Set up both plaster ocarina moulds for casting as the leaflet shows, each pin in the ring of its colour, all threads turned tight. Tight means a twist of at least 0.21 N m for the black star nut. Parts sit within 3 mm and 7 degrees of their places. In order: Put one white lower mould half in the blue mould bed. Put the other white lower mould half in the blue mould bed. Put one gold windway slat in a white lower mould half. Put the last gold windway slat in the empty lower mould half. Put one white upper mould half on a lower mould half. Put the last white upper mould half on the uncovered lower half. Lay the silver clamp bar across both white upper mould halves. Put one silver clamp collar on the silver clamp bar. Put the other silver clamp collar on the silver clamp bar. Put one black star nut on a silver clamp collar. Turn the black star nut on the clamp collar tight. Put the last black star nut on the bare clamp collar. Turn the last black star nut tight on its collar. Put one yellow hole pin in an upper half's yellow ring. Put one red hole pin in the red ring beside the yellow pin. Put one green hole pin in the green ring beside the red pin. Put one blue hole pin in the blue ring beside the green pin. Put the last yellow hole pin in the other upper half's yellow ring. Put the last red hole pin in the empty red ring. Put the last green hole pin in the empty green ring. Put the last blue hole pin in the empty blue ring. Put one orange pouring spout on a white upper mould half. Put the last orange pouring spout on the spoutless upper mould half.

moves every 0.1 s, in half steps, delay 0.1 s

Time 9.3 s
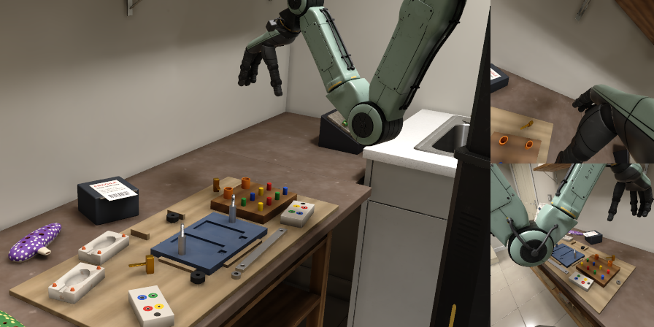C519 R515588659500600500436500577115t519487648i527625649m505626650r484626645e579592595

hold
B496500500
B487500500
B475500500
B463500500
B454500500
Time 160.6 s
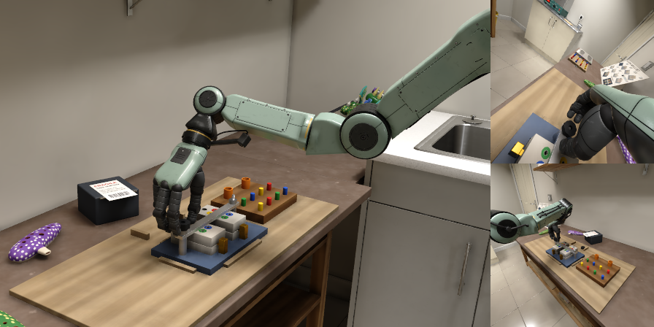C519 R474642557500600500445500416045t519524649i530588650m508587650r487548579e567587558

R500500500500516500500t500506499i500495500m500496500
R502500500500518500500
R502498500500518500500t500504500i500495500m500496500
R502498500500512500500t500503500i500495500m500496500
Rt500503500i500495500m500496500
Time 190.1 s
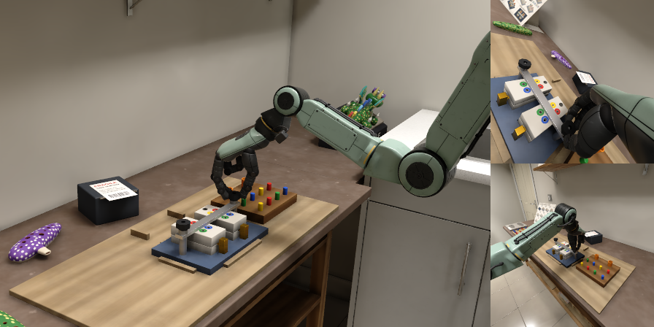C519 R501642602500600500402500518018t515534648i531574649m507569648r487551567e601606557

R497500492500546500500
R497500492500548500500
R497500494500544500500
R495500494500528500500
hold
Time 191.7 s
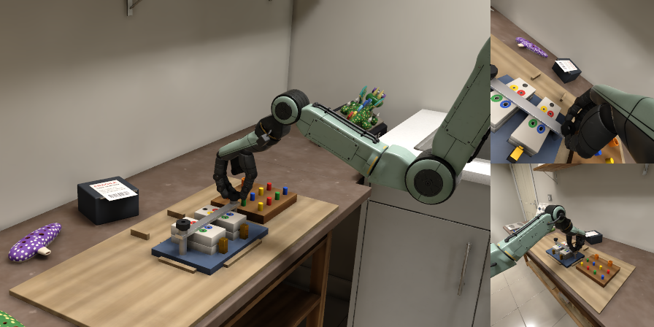C519 R501642603499600500415499552017t513535647i532574649m507568648r487551567e603608552

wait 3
Rt511513497i498492498m500496499
Rt501501500i500499500m500499500
Rt500499500i500501500m500501500
hold
Rt501499500i499501500m500501500
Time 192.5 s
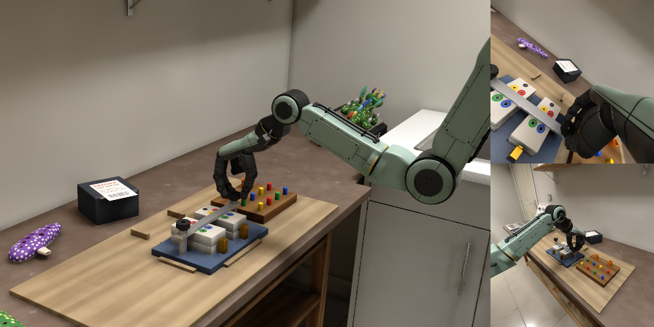C519 R501642603499600500414499551020t512534648i532576650m507569649r487551567e603608552

Rm500501500
Rt502496500i500504500m500505500
Rt505492500i500509499m500515500r500498505
Rt507488501i499513500m501518501r500497508
Rt505491501i499510500m501514501r500498510
Rt502497501
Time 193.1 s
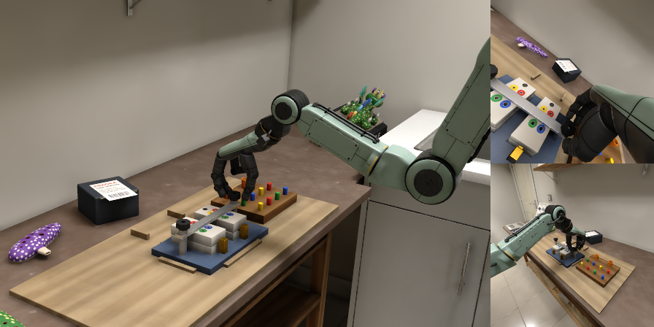C519 R501642603499600500415499552039t517525648i531585649m507583649r487549572e603608552

Ri500501500r500500504
R500490498500504500500r500500502
R497472494500510498500t500501500
R498462502500514500500r500500501
R508466521502520502500
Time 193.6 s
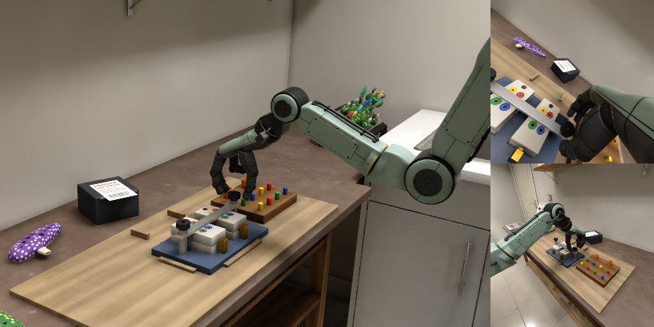C519 R501639602500600500417500555048t519522649i531590650m508589650r487548579e602608552

R518484534502524500500
R520506536500524500500
R515516528500518502500
R506510513502510500500
R500502502
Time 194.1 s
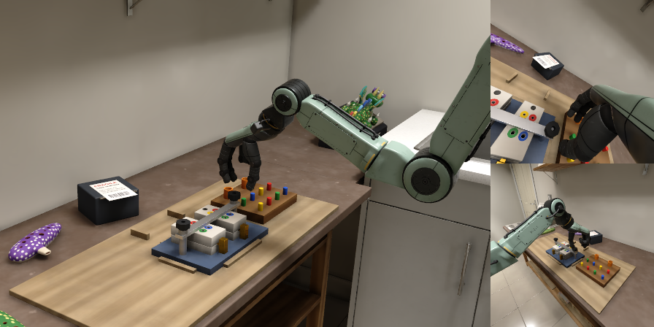C519 R504637610498600501429498571048t519523649i531590650m508589650r487548579e602608552

R500500498
hold
hold
hold
Rt500497500i499504501m500496498
Rt500487502i496515503m499481487
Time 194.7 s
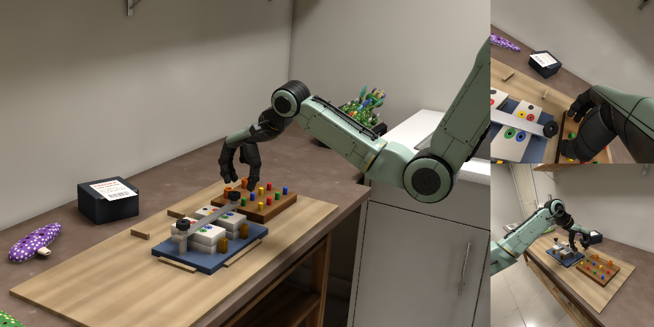C519 R505637610499600502430498572048t519523649i531590650m508589650r487548579e601607552

Rt500475501i495527501m499467467
Rt501474500i492528498m500471454
Rt501477497i493519496m501483460
Ri494509497m501497477
Rt500494498m500497491
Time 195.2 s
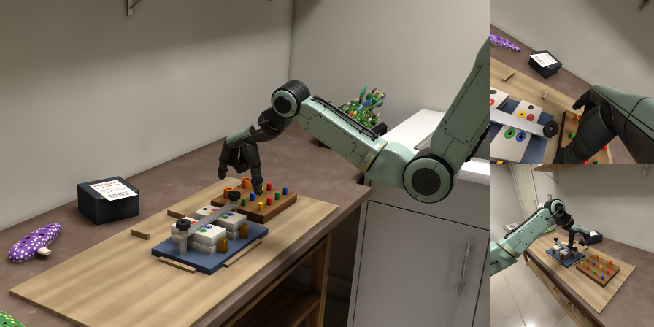C519 R505637610499600502430498572076t520493649i522622650m507554602r487548579e601607552

Rm500499494
Rt500505501i500499500
R500496502t500508501i500495501
R502490504500502502500t500511501i500492501
R505488509500506502500t500511500i500491501
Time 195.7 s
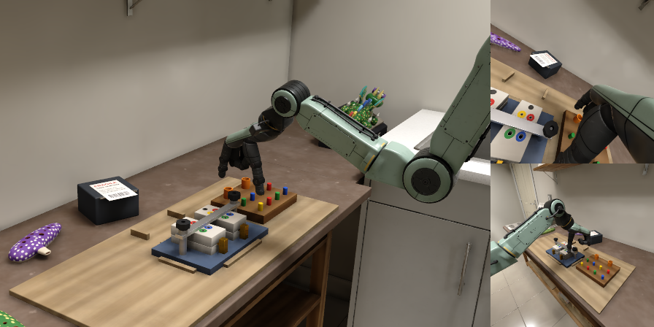C519 R505637610499600502430498572077t520492648i520623649m508552590r487548579e601607552

R508492515500510500500t499511500i500490501
R510494519500514500500t499511500i500490500
R511496523502518500500t500509498i500489500
R513496527502520502500t501510492i500490497
R515498528502520502500t502511484i500490491
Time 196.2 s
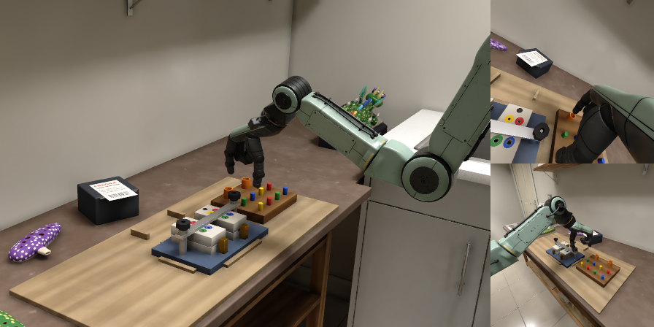C519 R507635615498600502439497579051t519509648i520607650m508552590r487548579e601607553

R516500530502522500500t502510482i501490486
R516502530502522500500t501506488i502491484
R516504530502522502500t500505495i502491490
R516506530502522502500t500506499i502491495
R516506530502522500500t501504500i501497499
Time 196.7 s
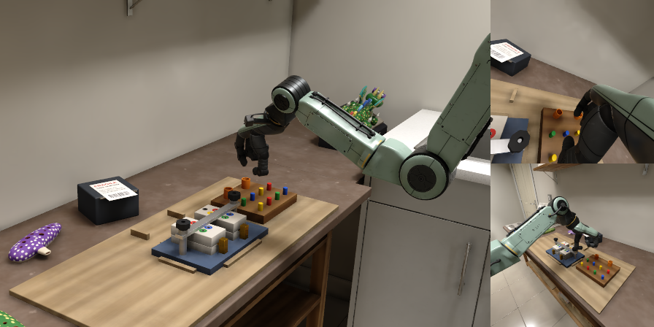C519 R511635623497600504456495590028t522523629i522589632m508552590r487548579e600607554

R514506531504522500500t500501499i500497499
R514508531504522500500i500497500
R516508530502522500500t500501500
R516510530502522500500t500504500
R516510530502520500500
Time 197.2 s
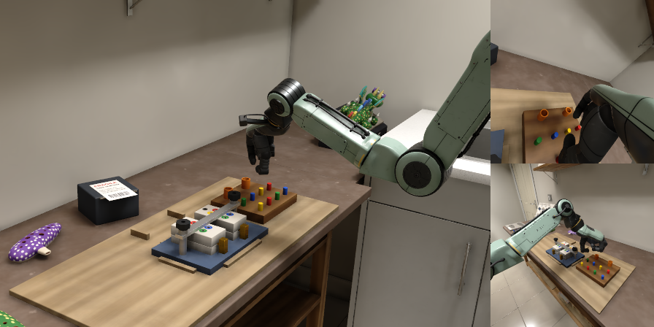C519 R515637632498600506477493597022t522527628i523582631m508552590r487548579e598606556

R515512528502520500500t500502499i500497499m500500499
R515514528504520500500t500499500i500499500
R513516525504518500500t500499500
R510514519502514500500t500501500i500501500
R508514513502510500500t500502500
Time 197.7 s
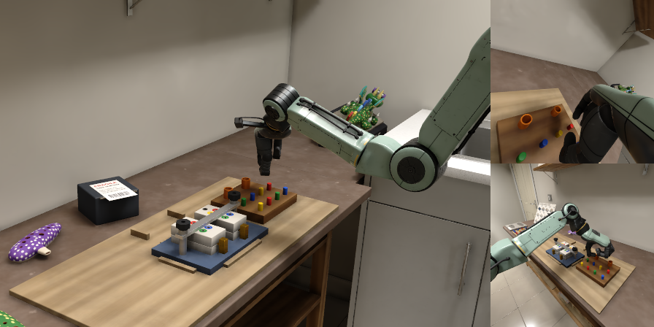C519 R519641640500600509496491600018t522529628i523581631m508552589r487548579e596604559

R505516509500508500500
R502522504500504500500
R500526502
R500530500
R500528500
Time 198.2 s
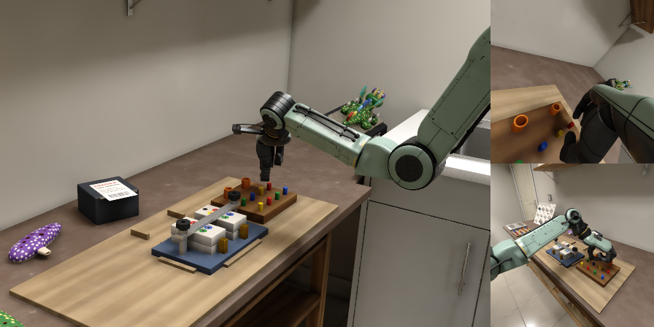C519 R520646642500600509501491600016t522531628i523581630m508552589r487548579e596604560

R500528500
R500524500
R500514498
R500504500
hold
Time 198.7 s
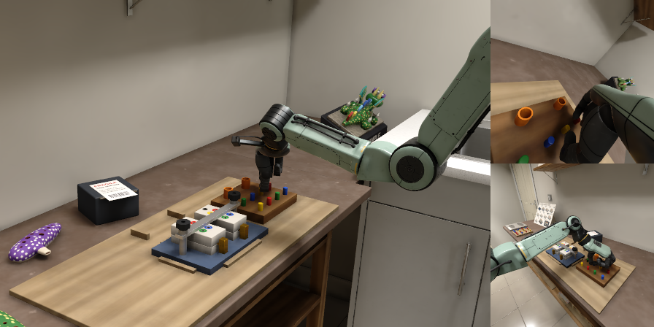C519 R520653642500600509501491600016t522531628i523581630m508552589r487548579e596604559

hold
hold
R500510500500498500500t500503500i500497500
R498520502t500504500i500495500
R498524502500498500500t500504500
R498518502t500503500i500495500m500501501
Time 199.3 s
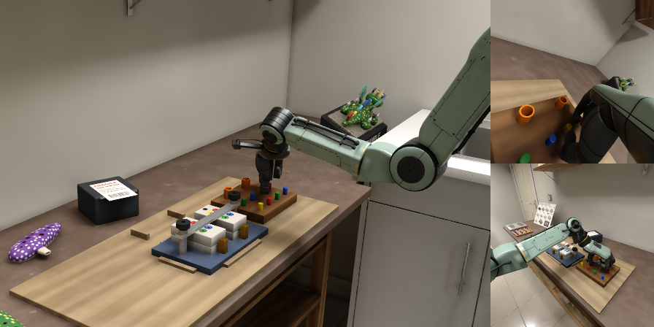C519 R520655642500600509500491600013t522533628i523579630m508552589r487548579e596604559

R500512500i500495500
Rt500502500i501495500
Rt500502500i501495500
Rt500503500i501495500
Rt500503500i500495500
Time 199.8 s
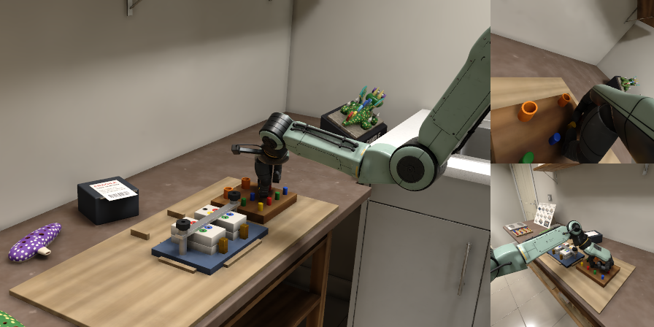C519 R520658642500600509500491600006t522537628i524572631m508553590r487548579e596604559

Rt500503500i500495500
Rt500504500i500498500
Rt500501499i500498498m500500499
Rt501504497i501495496m500499496r500500497
Rt501506496i502492495r500500496
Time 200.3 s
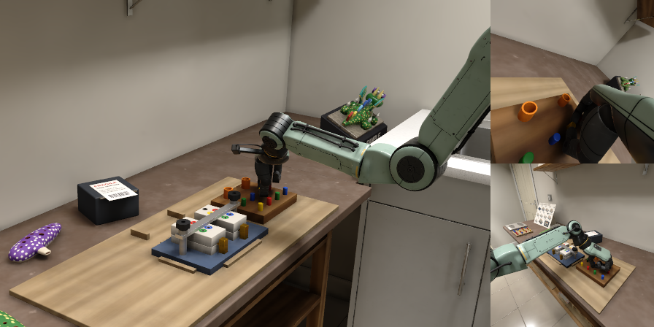C519 R520658642500600509500491600001t522540629i524568631m508553590r487548579e596604559

Ri501493497m500500496
Rt501507497i501493497m500500496r500500497
Rt501507498m500500496r500500497
Rm500500496r500500497
R500496500m500500496r500501497
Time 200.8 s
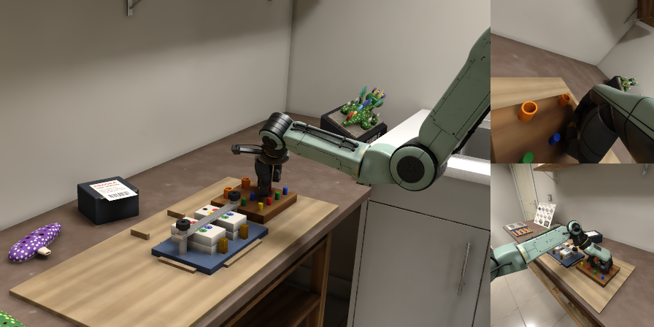C519 R520658642500600509500491600000t522540628i525567630m508552583r487549574e596604559

R500476500m500500496r500501497
R500452498
R492438487500496500500t501507497m500501497r500501497
R483434472500492500500
R468440451500488500500
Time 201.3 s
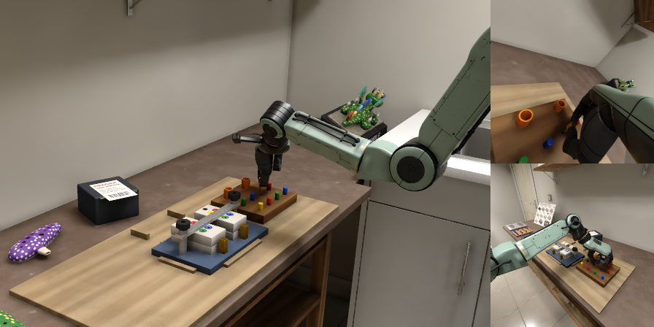C519 R519649641499600509499491600000t522541628i525567630m508553578r487550570e596604559

R456450435498482498500m500501499r500502498
R451460425498478498500
R449470423500478500500
R449478421500478500500
R447484420498476500500
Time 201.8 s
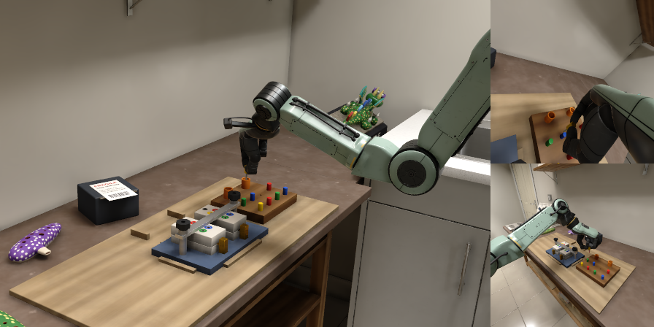C519 R508636623498600509482490598001t522541628i525567630m508554576r487552567e594604554

R446488418498476500500
R446492418498478500500
R446496418498478500500
R448500417498476500500
R448504417498476500500
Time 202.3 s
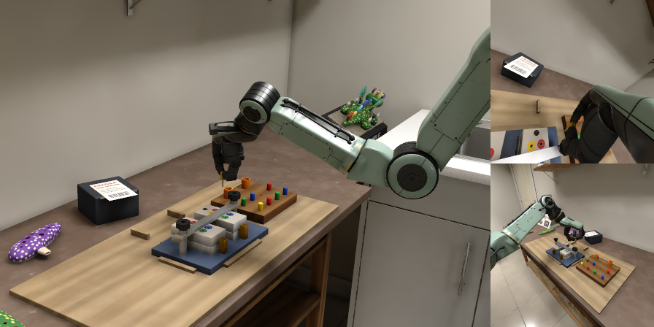C519 R493633600497600508461491592001t522541628i525567630m508554576r487552567e590604547

R447510420500476500500
R449518419500478500500
R451524423498478502500
R461534440498482502500
R475542459498488500500
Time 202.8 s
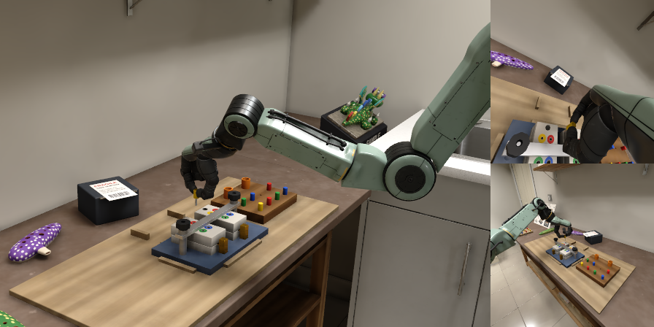C519 R479637578495600508442491581001t522541628i525567630m508554576r487552567e586602541

R488532479
R496518496
hold
R502502502
hold
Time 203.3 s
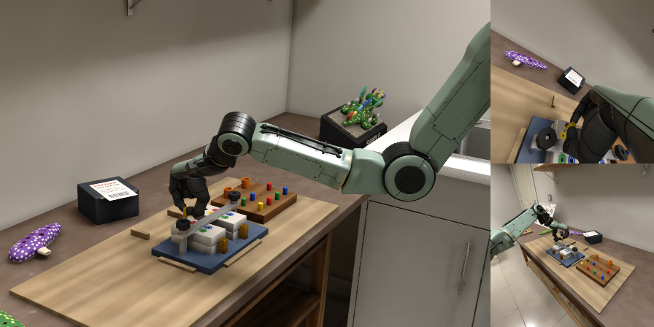C519 R475644572495600507437492578001t522541628i525567630m508554576r487552567e585602540

hold
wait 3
R504502498500498500500
R507504495
R506508497
R502510500
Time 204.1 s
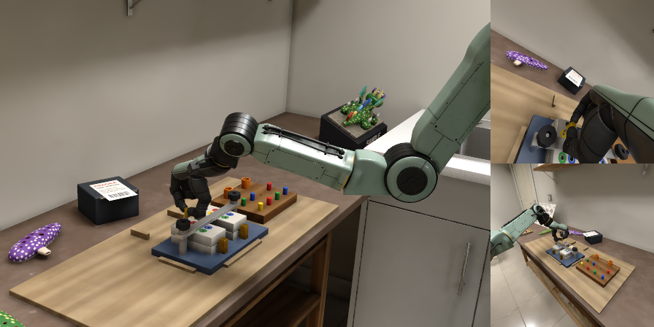C519 R476644572495600507437492577001t522541628i525567630m508554576r487552567e586603540

hold
hold
R500498500
R500494500
hold
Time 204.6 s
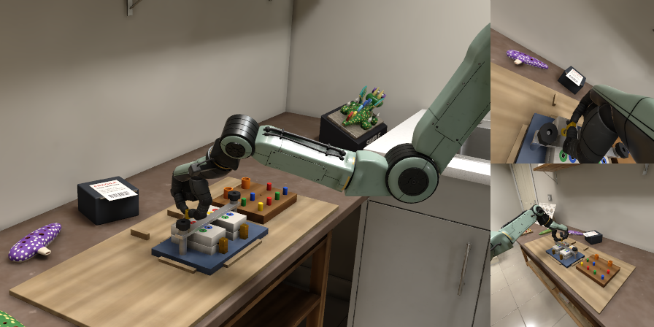C519 R476645572495600506437492577001t522541628i525567630m508554576r487552567e586603540

R502498500
hold
R502502502
R500504502
R500506500
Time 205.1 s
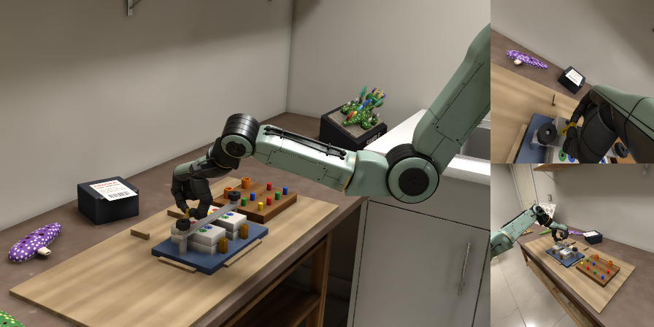C519 R476645572495600507437492577001t522541628i525567630m508554576r487552567e587603540

R500504500
R500502500
hold
hold
R500508500
R500516500
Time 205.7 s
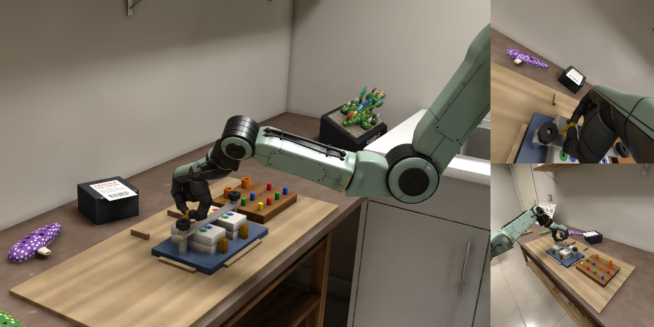C519 R476645572495600507437492577001t522541628i525567630m508554576r487552567e587603540

R500520500
R500516500500500502500
R500510500
hold
hold
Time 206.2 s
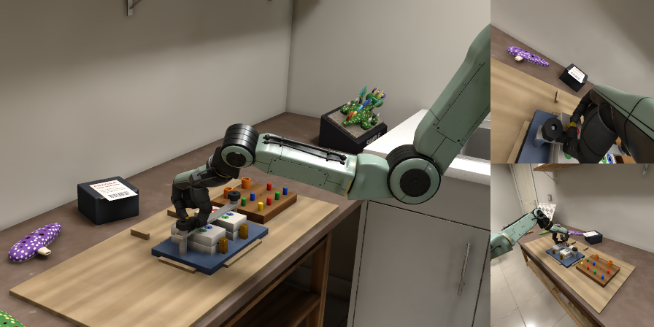C519 R476650572494600507437491577001t522541628i525567630m508554576r487552567e587603540

Rt501504499i501497499
Rt501500500i500499500
Rt500499500i500501500
hold
Rt500499500i500501499
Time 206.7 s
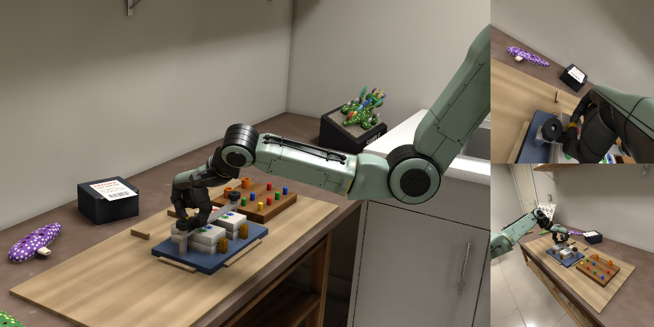C519 R476649572494600507437491577002t522540628i525568631m508554576r487552567e587603540

Rt500498500
Rt500494500i499505499m500500501r500500501
Rt500490502i498512500m500499506r500498505
Rt500488500i498513500m500498509r500498506
Rt500488502i499508501m500498509r500499506
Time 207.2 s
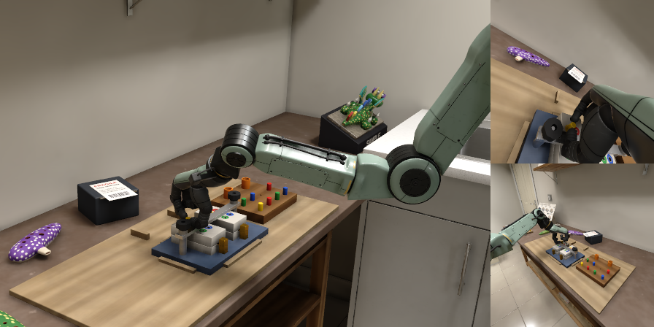C519 R476650572494600507437491577010t522535627i524574630m508554578r487552568e587603540

Rt501491501m500500507r500499507
Rr500499506
Rt501497500m500501503r500498505
Rt500499500
Rt500500501m500500501
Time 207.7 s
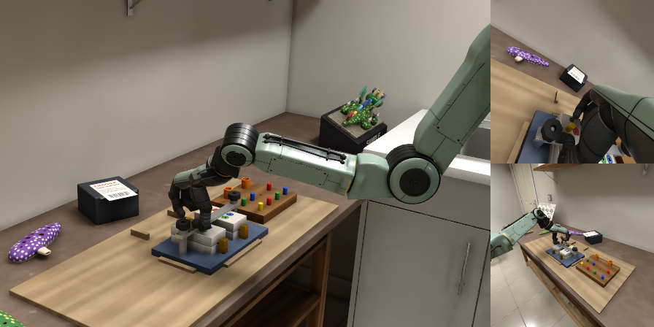C519 R476649572494600506437492577024t522524628i523582631m508553588r487549579e587603540

Rt500501501
Rt500502501
Rt500502500
Rt500502501
Rt500502501
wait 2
R500498502t500501501
R500486502
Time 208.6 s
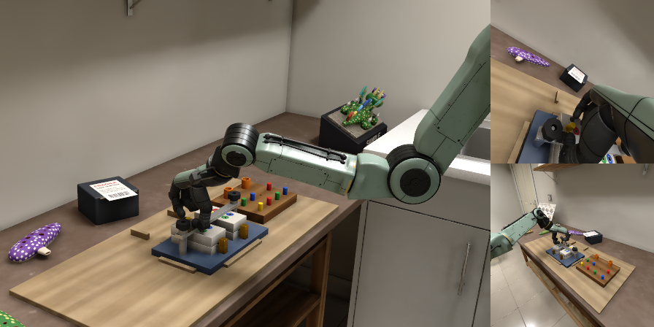C519 R476649572494600506437492577020t522529628i523582631m508553589r487548580e587603540

R508470513500504500500
R522460534500508500500t500501500
R537464558500514500500t500502500
R549476579500520500500
R555488590500522500500
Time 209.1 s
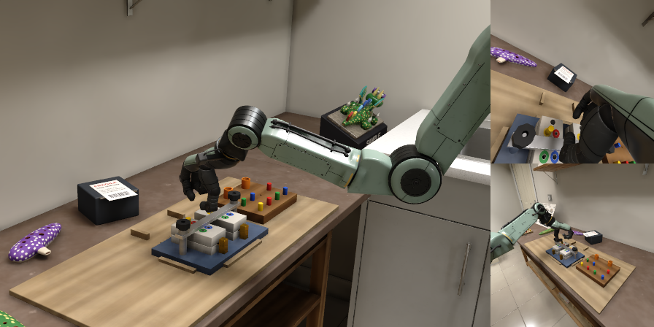C519 R482641581495600507443491582018t522530629i523582631m508553589r487548580e589604542

R557494594502522498500
R557498592502522498500
R557502592500524500500
R557504592502524500500
R557506592502522500500
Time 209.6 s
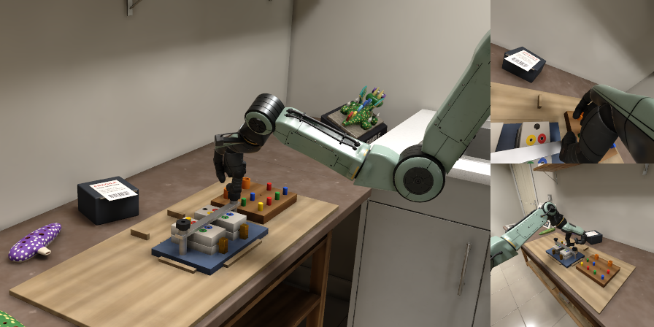C519 R498640607496600507463492592017t522531629i523582631m508553589r487548580e594605548

R557510592502522500500
R557512592502524498500
R557514592502524498500
R555516590502522500500
R554524588502522500500
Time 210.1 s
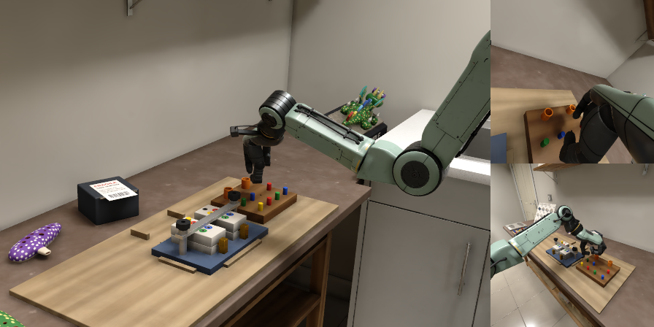C519 R514643633499600508483491598017t522531629i523582631m508553589r487548580e597605556

R554530586502522500500
R544534571502518500500
R529536547502512500500
R515528524502506500500
R505512507
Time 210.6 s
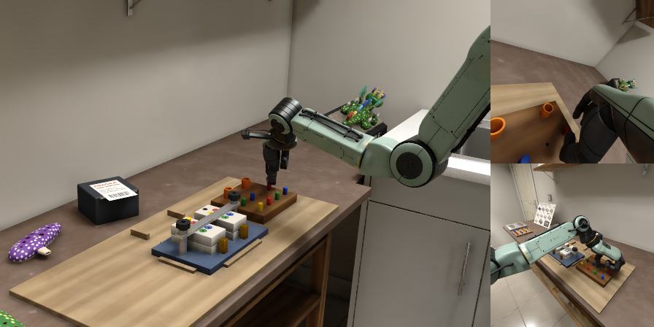C519 R526652652500600509499491600017t522531629i523582631m508553589r487548580e597604563

hold
hold
hold
hold
R500512500t500503500i500496500
R500522500t500504500i501495500
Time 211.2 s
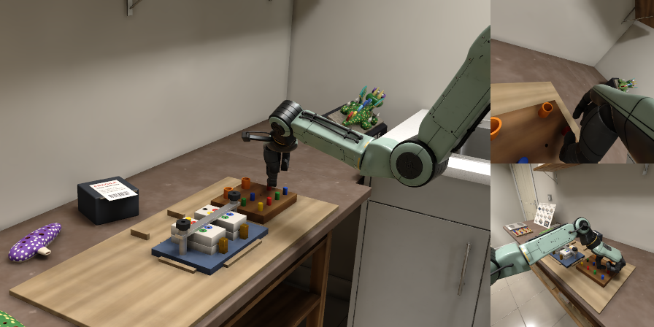C519 R526653652500600509500491600017t522531629i523582631m508553589r487548580e598604563

R500524500i501495500
R500522500t500503499i501495500
Ri500495500
R500504498t500502500i500495500
Rt500502500i501495500
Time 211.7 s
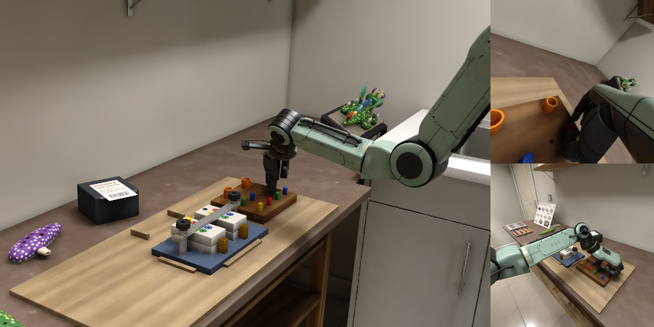C519 R526658652500600509500491600009t522536629i524575631m508553589r487548580e598604563

R500500500t500503500i501495500
Rt500503500i501495500
Rt500503500i500495500
Rt500501500i500497500
Rt500502498i500498498m500500499r500500499
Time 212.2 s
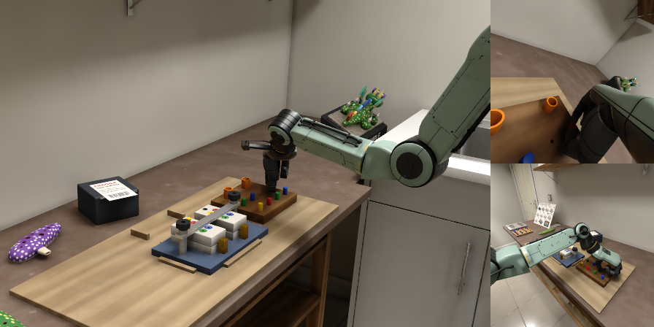C519 R526658652500600509500491600002t522539629i525567631m508553589r487548580e598604563

Rt500505497i501495496m500500496r500500497
Rt501508496i502493495r500500496
Rt501507497i501494497m500500496
Rt501508497i501493497m500500496r500500496
Rm500500496
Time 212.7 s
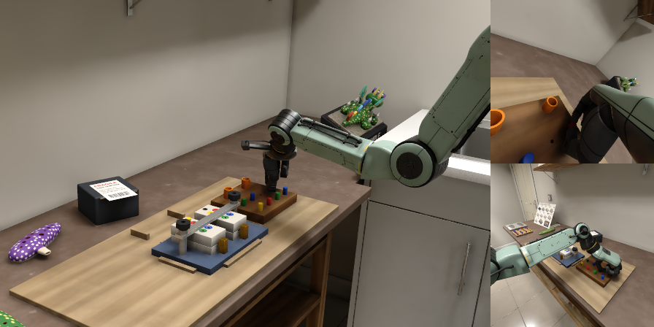C519 R526658652500600509500491600000t522540628i525566630m508553585r487548576e598604563

Rm500500496r500500497
R500496500m500500496r500501497
R500476500
R498452498m500500497r500501497
R490436485500496500500
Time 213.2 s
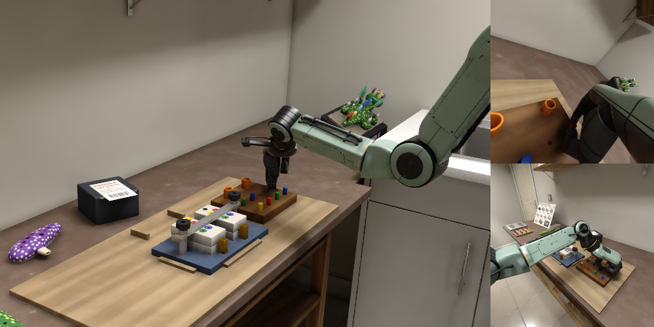C519 R526655652500600509500491600000t522540628i525566630m508553579r487549571e598604563

R480430468500492500500m500501497r500501498
R466438446498486498500
R453452427498482498500r500502499
R448464417500480500500
R446472414500478500500
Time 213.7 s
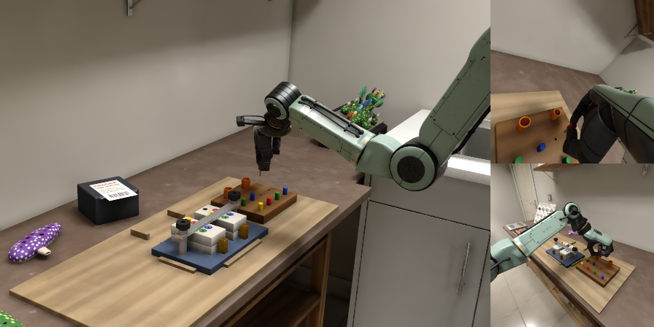C519 R517638639499600509488491599001t522540628i525566630m508554575r487551568e596604559

R446480412498476498500
R445486410498476498500
R443490410498476500500
R444494412498476500500
R444498412498476500500
